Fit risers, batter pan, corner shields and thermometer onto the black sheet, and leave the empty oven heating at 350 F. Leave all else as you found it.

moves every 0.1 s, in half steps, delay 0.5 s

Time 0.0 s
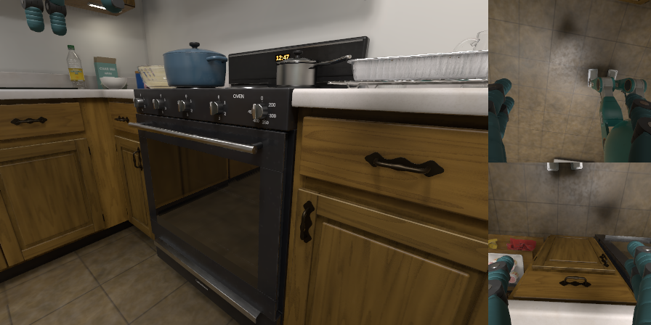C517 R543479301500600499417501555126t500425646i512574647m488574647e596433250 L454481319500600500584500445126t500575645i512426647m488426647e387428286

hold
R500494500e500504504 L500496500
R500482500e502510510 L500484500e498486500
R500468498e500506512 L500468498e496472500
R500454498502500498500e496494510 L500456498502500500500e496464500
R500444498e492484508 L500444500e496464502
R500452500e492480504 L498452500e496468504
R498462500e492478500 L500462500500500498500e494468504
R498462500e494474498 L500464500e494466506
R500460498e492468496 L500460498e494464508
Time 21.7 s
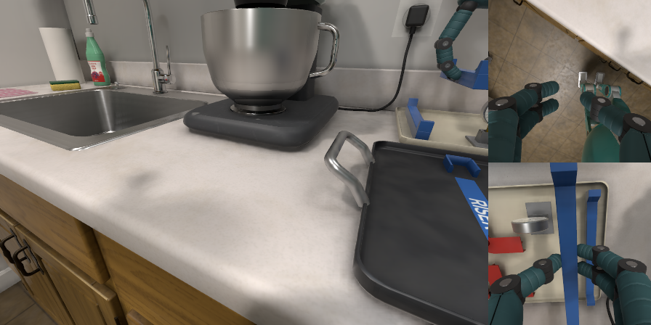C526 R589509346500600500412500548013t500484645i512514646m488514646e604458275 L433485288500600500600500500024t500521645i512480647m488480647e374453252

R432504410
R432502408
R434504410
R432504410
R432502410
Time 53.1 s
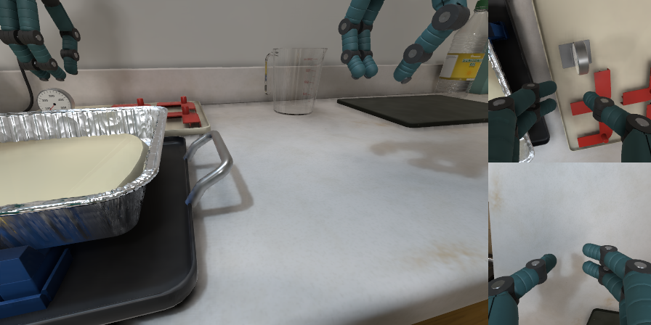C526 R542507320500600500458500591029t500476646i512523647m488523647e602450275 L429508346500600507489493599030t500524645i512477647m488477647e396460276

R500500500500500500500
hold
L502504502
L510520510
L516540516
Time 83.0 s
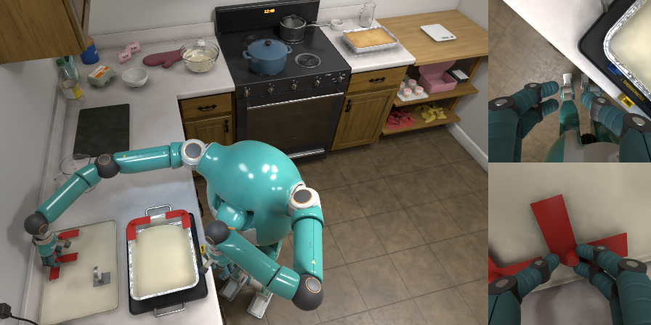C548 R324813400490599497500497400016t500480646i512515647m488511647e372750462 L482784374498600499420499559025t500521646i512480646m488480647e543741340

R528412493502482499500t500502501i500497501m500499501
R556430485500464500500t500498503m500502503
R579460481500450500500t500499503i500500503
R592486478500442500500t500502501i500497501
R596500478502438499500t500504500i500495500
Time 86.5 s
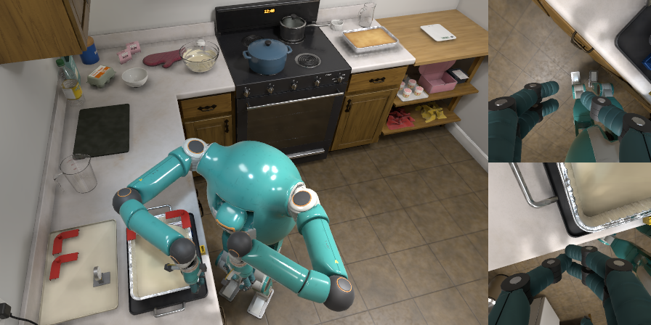C548 R463787366509600503500496600000t500494645i512503646m488503646e404741415 L497784366499600499420500560025t500521646i512480646m488480647e564742340

R403502541500560500500t500486501i500516501m500516501
R399502541500564500500t500488501e432494582
R402502542502562499500t500493500m500509500e439492585
R402502542502564499500i500504500e447494587
R402504542500564500500e454496588
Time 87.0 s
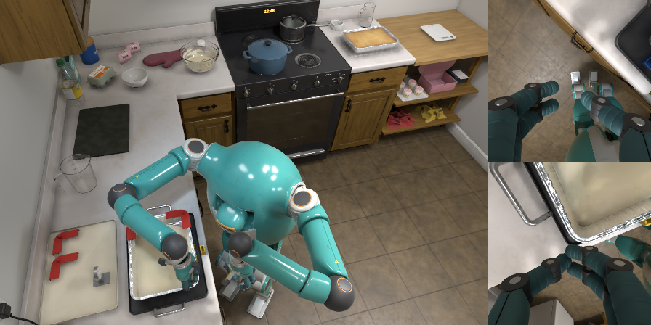C548 R455787369509600502518497598000t500493645i512504646m488504646e399740419 L497784366499600499420499560025t500521646i512480646m488480647e564742340

R401500540500562500500e463492587
R400504543502562499500e468494587
R402502542500562500500
R402504542501562502500
R401500540501564502500
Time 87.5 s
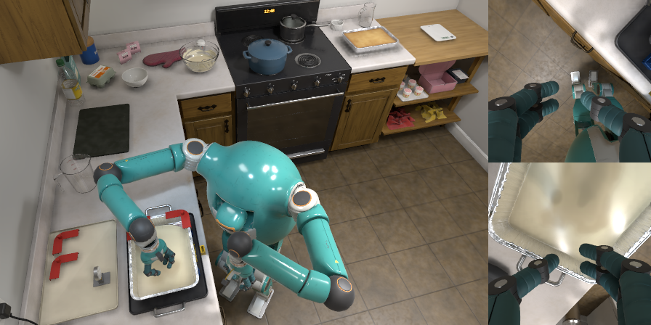C548 R428788381509600496570497572023t500479645i512519647m488520647e381740441 L497784366499600499420499560025t500521646i512480646m488480647e564742340

R401502540500564500500
R402502542500562500500
R400502543500562500500
R402502542500562500500e502488555
R403502541500562500500
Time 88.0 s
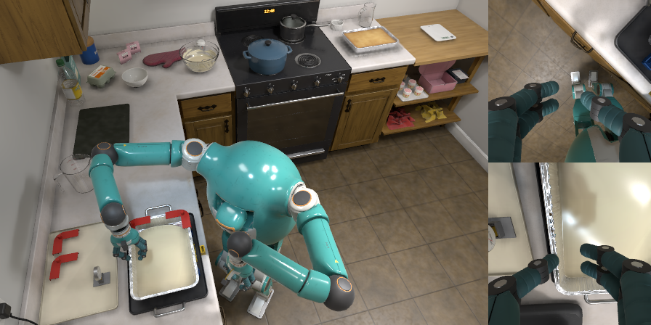C548 R401788392505600492598497521024t500479645i512520647m488520647e373738464 L497784366499600499420499560025t500521646i512480646m488480647e564742340

R402500539501562502500
R402502542501564502500
R402502542500564500500
R402502542500562500500
R403502541501562502500
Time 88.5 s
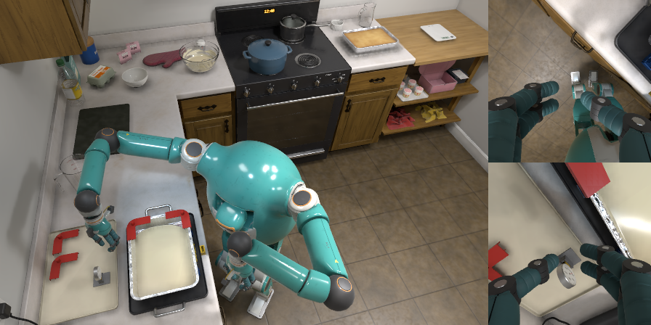C548 R375789403500600490593496463024t500479645i512520647m488520647e372736482 L497784367499600499420499560025t500521646i512480646m488480647e565742340

R403502541501562502500
R401502540498562501500e499498494
R406502537498560501500
R422502533501550502500
R443502525501538502500
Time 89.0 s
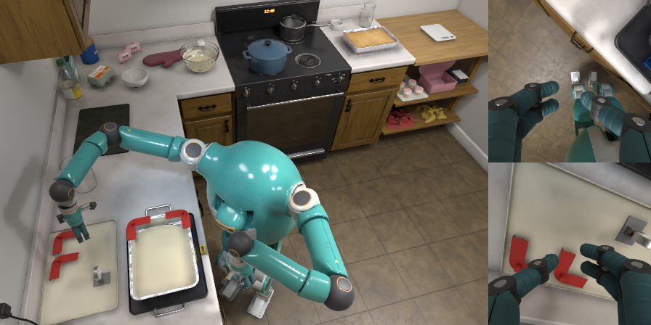C548 R348789414495600493556497417024t500479645i512520647m488520647e373736490 L497784367499600499420500560025t500521646i512480646m488480647e564742340

R468502512501522502500
R489500504
hold
hold
R493522500
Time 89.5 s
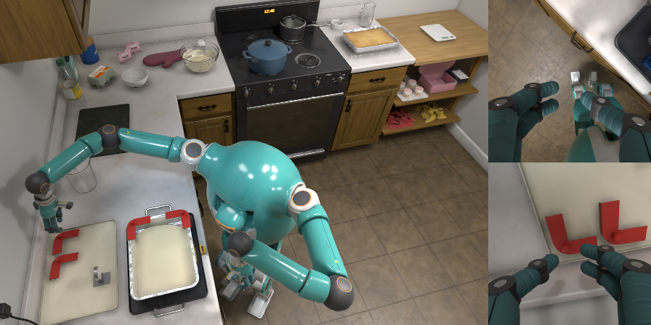C548 R324790424491600497507497400024t500479645i512520647m488520647e372737487 L497784367499600499420500560025t500521646i512480646m488480647e564742340

R483548499
R480568498
R481572500498500501500
R490568499
R496556500
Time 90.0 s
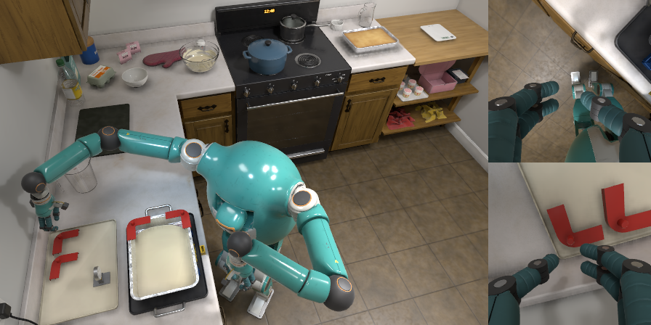C548 R321790425490600498501498400024t500479645i512520647m488520647e372737486 L497784366499600499420500560025t500521646i512480646m488480647e564742340

R500542500
R500530500
R500516500
R500506500
hold
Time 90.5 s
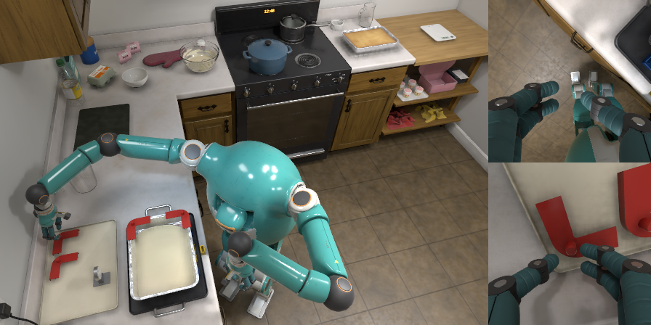C548 R317808425490599497501497400024t500479645i512520647m488520647e371744484 L497784366499600499420500560025t500521646i512480646m488480647e564742340

hold
R499502498t500505500i500495500m500495500
hold
R497502499t500501500i500495500m500495500
Rt500499499i500495500m500495500
Ri500495500m500495500
R499502498i500495500m500495500
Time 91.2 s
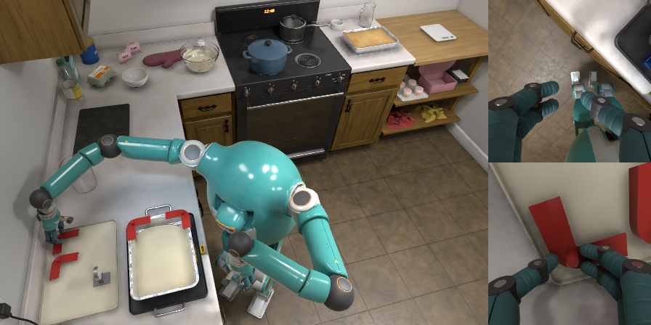C548 R317813425490599497501497400024t500479645i512520647m488520647e371746484 L497784366499600499420500560025t500521646i512480646m488480647e564742340

Ri500495500m500495500
Ri500495500m500495500
Rt500501500i500495500m500495500
Rt500501500i500494500m500495500
Ri500494500m500499500
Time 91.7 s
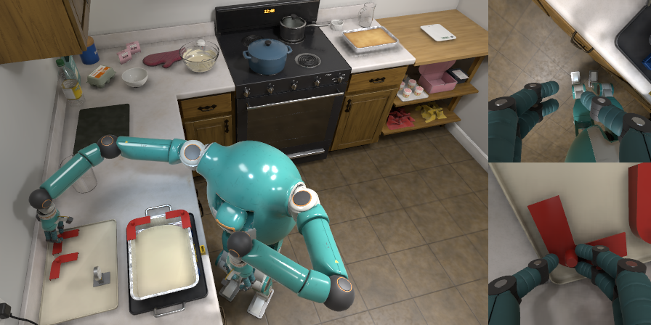C548 R317813425490599497501497400018t500478646i512514646m488513647e371746483 L497784366499600499420500560025t500521646i512480646m488480647e564742340

Ri500496499m500498499
Rt500507498i500495498m500495498
R499500503t500508497i500495497m500494497
R499498503t500507498
Rt500505499i500496499m500496499
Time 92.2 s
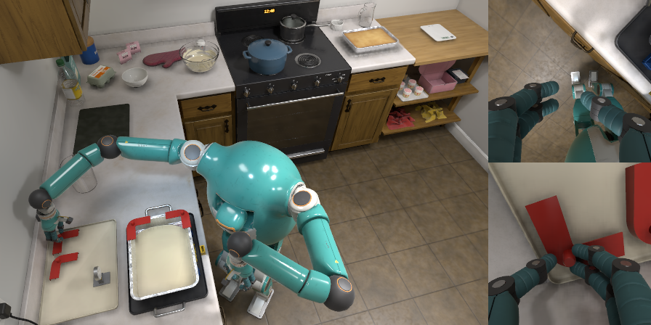C548 R317813424490599496501497400015t500476646i512511648m488507647e371746483 L497784366499600499420499560025t500521646i512480646m488480647e564742340

Ri500496499m500497499
Rt500505498i500495498m500496499
Rt500507498i500493497m500495498
hold
hold
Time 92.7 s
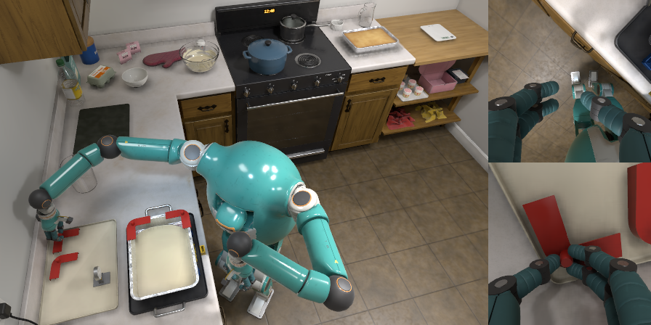C548 R317813425490599497501497400006t500482644i512506646m488503645e371746483 L497784366499600499420500560025t500521646i512480646m488480647e564742340

R500468500i500493497
R500436500e505470501
R501410502t500507498m500496499
R508400498500496500500
R528412481502486499500
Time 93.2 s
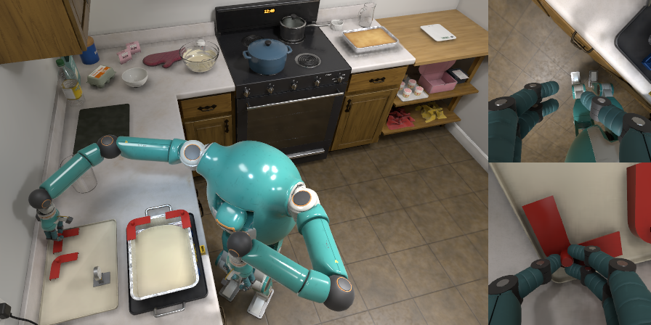C548 R317812425490599497501497400004t500483645i512506646m488501645e371746483 L497784366499600499420500560025t500521646i512480646m488480647e564742340

R551436460502474499500
R570466442501464497500t500508497i500491497m500495498
R580488434501458497500t500509496i500490496
R585498431501454497500t500507497i500492496m500496498
R586500430499454498500m500497499
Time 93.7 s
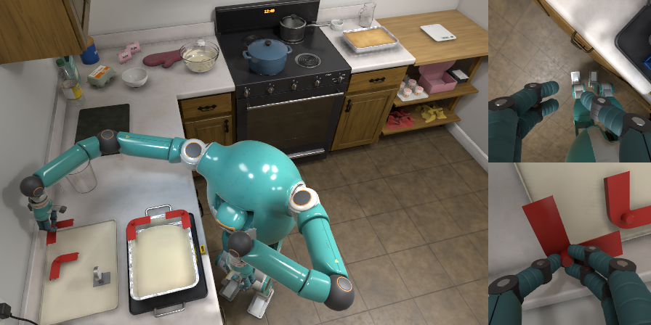C548 R318793424490599497503497400003t500483645i512506646m488501646e372740484 L497784367499600499420500560025t500521646i512480646m488480647e565742340

R586502430499456498500e502498471
R586502433501456497500m500498499e503496461
R586500433501454497500e503500454
R585500431501454497500e504504449
R585502431501456497500e507504442
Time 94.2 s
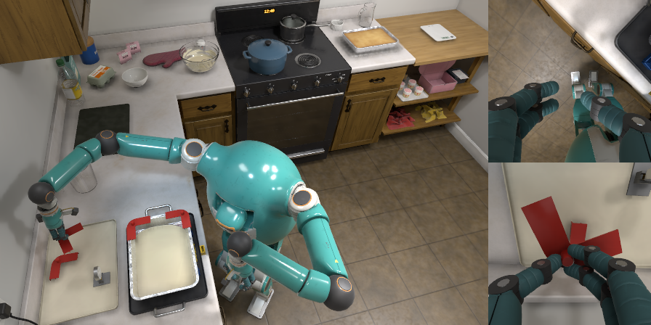C548 R338786408493600494539497408002t500483644i512506646m488500645e372737480 L497784366499600499420500560025t500521646i512480646m488480647e564742340

R585500431499456498500
R585498431499456498500
R586502433501456497500
R587500432501454497500
R585500431499456498500
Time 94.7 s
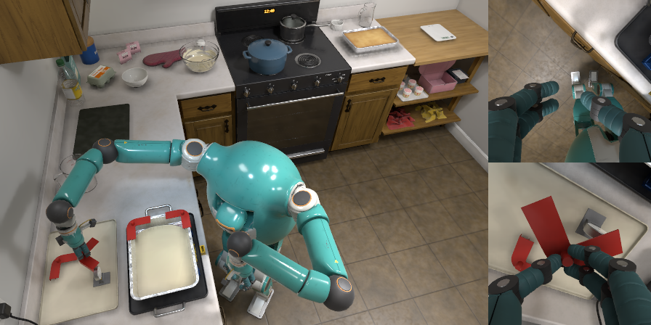C548 R361787390498600493573497432003t500483644i512506646m488500646e373737469 L497784367499600499420500560025t500521646i512480646m488480647e564742340

R585500431499456498500e533500427
R581500436499458498500e537496429
R570500445500464500500
R552502458500472500500
R528500476499484498500
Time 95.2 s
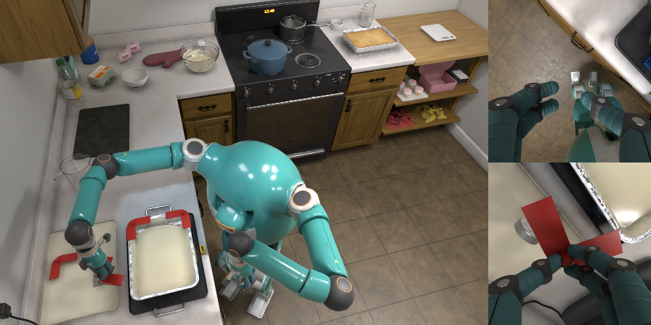C548 R384786371503600493594495467003t500483644i512506646m488500646e377739451 L497784366499600499420500560025t500521646i512480646m488480647e564742340

hold
hold
hold
hold
hold
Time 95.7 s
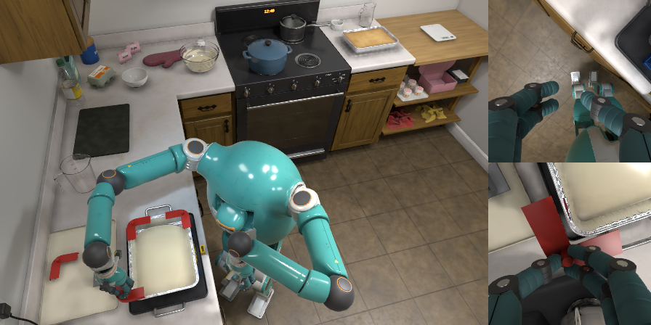C548 R403787357506600495600494499003t500483644i512506646m488500646e386739434 L497784366499600499420500560025t500521646i512480646m488480647e564742340

R517520513500504500500
R533540525498506501500
R530548524
R518542515500502500500
R508528509
R504514507
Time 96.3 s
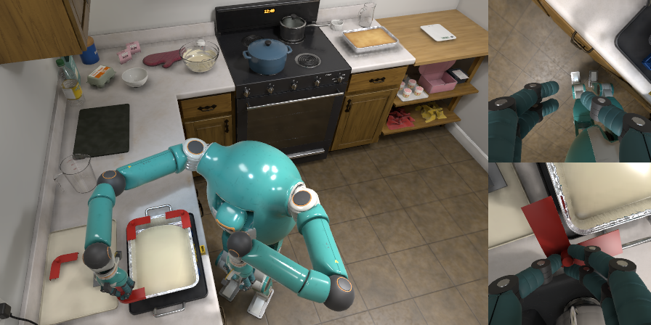C548 R403787357506600494600493500003t500483644i512506646m488500646e387740433 L497784366499600499420500560025t500521646i512480646m488480647e564742340

R503506505
R503508505
R502510503
R501512502
R500508500
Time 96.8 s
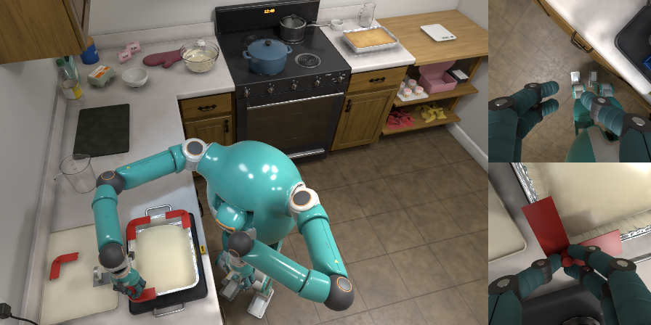C548 R409797362506600494600494497003t500483644i512506646m488500646e384745436 L497784366499600499420500560025t500521646i512480646m488480647e564742340

hold
R500502500
hold
Rt500505498i500493497m500499499
R500500500t500502500i500498500m500499500
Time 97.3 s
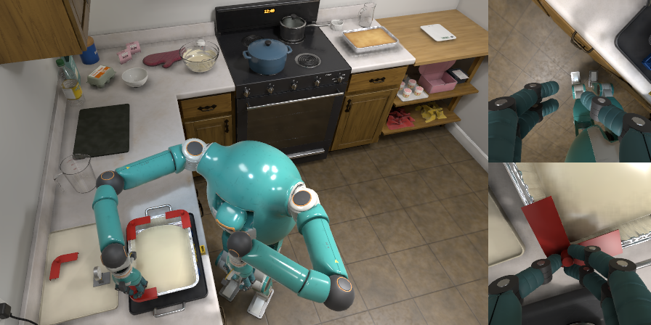C548 R409799363506600494600494497003t500483644i512506646m488500646e383746437 L497784366499600499420500560025t500521646i512480646m488480647e564742340

R500498500t500499500i500501500m500501500
Rt500498500i500502500m500502500
Rt500497500i500503500m500504500
Rt500496500i500504500m500505500
R500494500t500491501i500513500m500519501
R500472500t500493500i500511500m500521500
R497446502500502500500t500497501i500508500m500514501e502468503
R485434509500508500500t500502500m500505500
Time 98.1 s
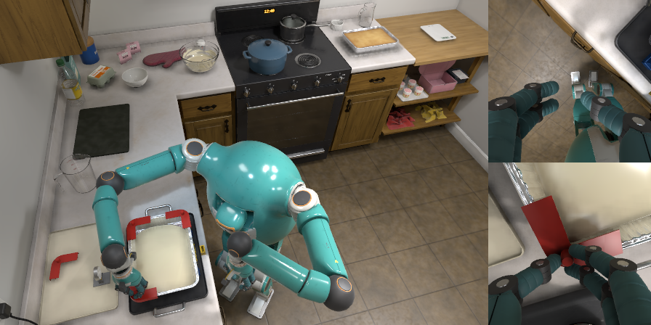C548 R409799363506600494600494497005t500482645i512508647m488501646e383746437 L497784366499600499420500560025t500521646i512480646m488480647e564742340

R468438517500518500500t500505500
R440464529500534500500m500499500
R419492539500548500500t500503500
R407506543503552501500
R405506544503552501500e479494554
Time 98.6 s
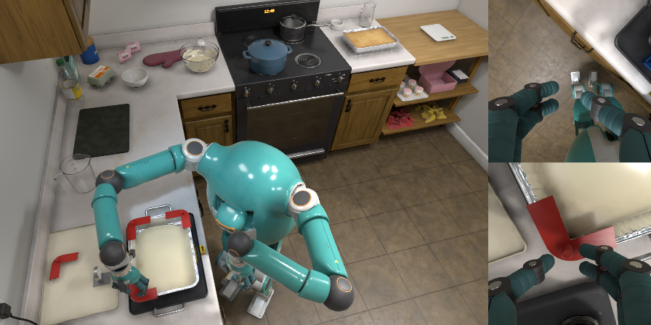C548 R409794363506600494600494496029t500474645i512519647m488520646e383743437 L497784366499600499420500560025t500521646i512480646m488480647e564742340

R405506544501554502500
R405506544501554502500
R405510544501554502500
R407506543501552502500
R407506543501552502500
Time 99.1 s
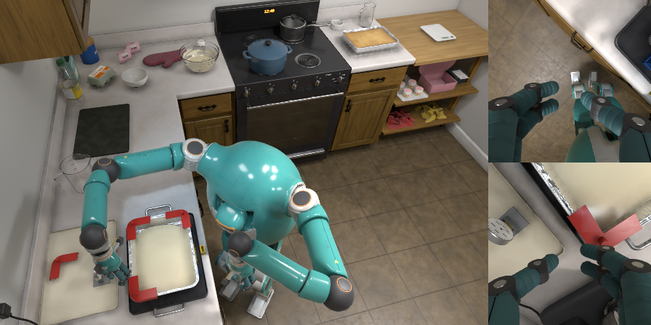C548 R392786371503600493593494464024t500479645i512520647m488520646e378739448 L497784367499600499420500560025t500521646i512480646m488480647e564742340

R407506543501552502500e495496526
R407506543500554500500e496496521
R407506543500554500500e497498514
R407508543501552502500
R411506541501550502500
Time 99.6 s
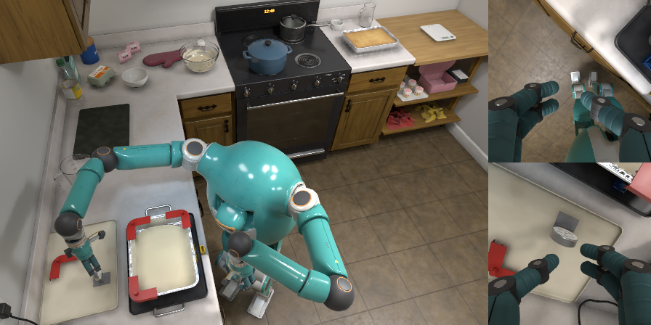C548 R367788383498600493564496424024t500479645i512520647m488520646e374739460 L497784366499600499420499560025t500521646i512480646m488480647e564742340

R425504535501542502500
R446506527501532502500
R471502515501518502500
hold
hold
